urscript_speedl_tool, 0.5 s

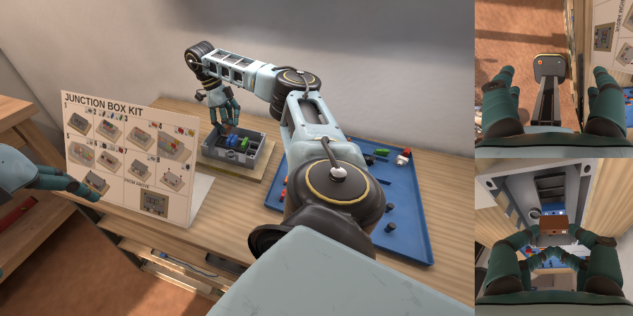R -21 419 575, 37 91 -18, 46 -2 89, 36, tips 18 -26 130, 19 27 131, -19 4 124, -19 -5 125. L -279 277 144, 0 100 0, 51 0 86, 112, tips 19 66 131, 19 -66 131, -19 -66 131, -19 66 131. Base. Head -59 45. Camera 543, 0 71 70, 100 0 0

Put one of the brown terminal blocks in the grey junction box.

speedl(in_tool([0.018, -0.002, 0.013, -0.01, -0.03, -0.07]), a=5) # right
rq_move(206) # right
set_thumb([0.000, 0.000, 0.000]) # right
set_index([0.000, 0.000, 0.000]) # right
set_middle([0.000, 0.000, 0.000]) # right
set_ring([0.000, 0.000, 0.000]) # right
speedl(in_tool([0.000, 0.001, 0.000, 0.00, 0.00, 0.00]), a=5) # left
rq_move(0) # left
set_thumb([0.000, 0.000, 0.000]) # left
set_index([0.000, 0.000, 0.000]) # left
set_middle([0.000, 0.000, 0.000]) # left
set_ring([0.000, 0.000, 0.000]) # left
set_base([0.000, 0.000, 0.000])
set_head([0.00, 0.00])
